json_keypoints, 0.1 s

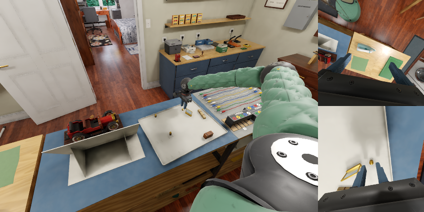R 714 -678 49, 0 0 -100, 99 -11 0, 28. L 468 649 656, 0 0 -100, 0 100 0, 110. Base. Head -34 41. Camera 128 -47 791, 62 -42 -66, -56 -83 0
{"right": {"points": [713.7, -677.3, 168.5, 689.6, -675.2, 48.6, 737.5, -680.2, 48.5]}, "left": {"points": [468.7, 648.8, 776.5, 468.5, 713.6, 656.4, 468.5, 583.6, 656.6]}, "base": [0.0, 0.0, 0.000], "head": [-0.589, 0.721]}

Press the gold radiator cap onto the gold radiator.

{"right": {"points": [715.8, -675.8, 168.0, 691.7, -673.7, 48.0, 739.6, -678.7, 48.0]}, "left": {"points": [469.3, 649.0, 776.3, 469.0, 713.6, 656.2, 469.0, 583.6, 656.5]}}
